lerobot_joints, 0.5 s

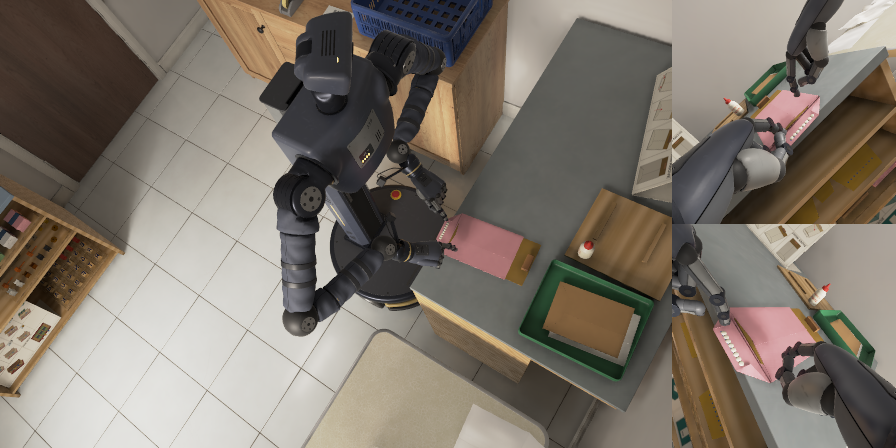R joints 29 53 -86 126 -9 -49 64, 340 -99 820, 12 9 -99, 81 57 15, 0, tips 33 78 94, 28 107 122, 5 40 64, -10 37 58, -22 38 55. L joints -5 38 -78 125 -51 -67 77, 256 50 811, 31 -8 -95, -91 26 -32, 0, tips 33 -78 95, 28 -106 123, 5 -40 64, -10 -38 59, -22 -38 55. Torso joints 771. Base. Camera 717 -478 2454, -40 18 -90, 81 53 -25
{"right_j1.pos": 28.7, "right_j2.pos": 53.4, "right_j3.pos": -86.5, "right_j4.pos": 126.5, "right_j5.pos": -9.1, "right_j6.pos": -48.6, "right_j7.pos": 64.4, "right_grip.pos": 0, "right_thumb_x.pos": 33.1, "right_thumb_y.pos": 78.0, "right_thumb_z.pos": 94.3, "right_index_x.pos": 28.4, "right_index_y.pos": 107.0, "right_index_z.pos": 122.5, "right_middle_x.pos": 5.2, "right_middle_y.pos": 39.8, "right_middle_z.pos": 64.1, "right_ring_x.pos": -9.9, "right_ring_y.pos": 37.2, "right_ring_z.pos": 58.5, "right_little_x.pos": -22.0, "right_little_y.pos": 37.5, "right_little_z.pos": 54.9, "left_j1.pos": -4.8, "left_j2.pos": 37.7, "left_j3.pos": -77.7, "left_j4.pos": 125.0, "left_j5.pos": -50.8, "left_j6.pos": -67.5, "left_j7.pos": 76.6, "left_grip.pos": 0, "left_thumb_x.pos": 33.2, "left_thumb_y.pos": -77.7, "left_thumb_z.pos": 94.8, "left_index_x.pos": 28.2, "left_index_y.pos": -105.8, "left_index_z.pos": 122.6, "left_middle_x.pos": 5.4, "left_middle_y.pos": -40.0, "left_middle_z.pos": 64.0, "left_ring_x.pos": -9.8, "left_ring_y.pos": -37.6, "left_ring_z.pos": 58.5, "left_little_x.pos": -22.1, "left_little_y.pos": -37.7, "left_little_z.pos": 54.6, "t1.pos": 770.6, "forward.pos": 0.0, "left.pos": 0.0, "turn_left.pos": 0.0}

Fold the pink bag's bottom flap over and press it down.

{"right_j1.pos": 29.3, "right_j2.pos": 53.1, "right_j3.pos": -86.3, "right_j4.pos": 119.4, "right_j5.pos": -9.3, "right_j6.pos": -39.3, "right_j7.pos": 63.8, "right_grip.pos": 0, "right_thumb_x.pos": 33.1, "right_thumb_y.pos": 78.3, "right_thumb_z.pos": 94.4, "right_index_x.pos": 28.5, "right_index_y.pos": 109.4, "right_index_z.pos": 121.3, "right_middle_x.pos": 5.2, "right_middle_y.pos": 39.7, "right_middle_z.pos": 64.9, "right_ring_x.pos": -9.9, "right_ring_y.pos": 37.3, "right_ring_z.pos": 58.3, "right_little_x.pos": -21.3, "right_little_y.pos": 37.7, "right_little_z.pos": 54.6, "left_j1.pos": -10.9, "left_j2.pos": 28.3, "left_j3.pos": -82.7, "left_j4.pos": 108.1, "left_j5.pos": -81.5, "left_j6.pos": -73.1, "left_j7.pos": 96.7, "left_grip.pos": 0, "left_thumb_x.pos": 33.1, "left_thumb_y.pos": -77.8, "left_thumb_z.pos": 94.7, "left_index_x.pos": 28.8, "left_index_y.pos": -109.1, "left_index_z.pos": 121.4, "left_middle_x.pos": 5.4, "left_middle_y.pos": -40.1, "left_middle_z.pos": 63.9, "left_ring_x.pos": -9.9, "left_ring_y.pos": -37.7, "left_ring_z.pos": 58.5, "left_little_x.pos": -21.8, "left_little_y.pos": -37.9, "left_little_z.pos": 54.8, "t1.pos": 771.0, "forward.pos": 0.1, "left.pos": 0.0, "turn_left.pos": 0.0}
